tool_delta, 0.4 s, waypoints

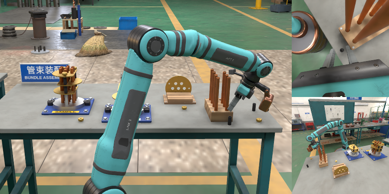R 382 590 1618, -44 88 16, 34 0 94, 36. Base. Camera 680, 0 32 95, 100 0 0

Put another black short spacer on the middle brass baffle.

R475500548500500500500 B500500500
